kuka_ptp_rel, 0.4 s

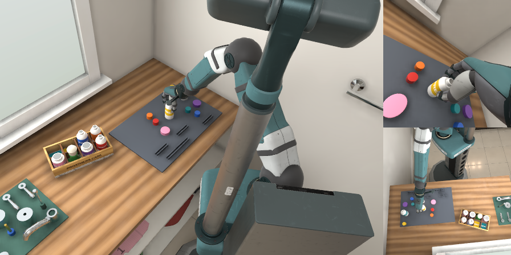R joints -35 44 104 -4 0, 543 352 72, 0 0 -100, 82 57 0, 34, tips 15 22 124, 24 71 126, 6 71 125. Torso joints 656. Base. Camera -402 282 1013, 67 -3 -75, 8 -99 11

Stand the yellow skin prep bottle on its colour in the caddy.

PTP_REL {A1 -0.78, A2 -7.68, A3 0.72, A4 6.96, A5 0.01}
GRIP(18.8)
SET_index({index_x -0.3, index_y -1.1, index_z 0.2})
SET_middle({middle_x 0.0, middle_y -1.0, middle_z -0.3})
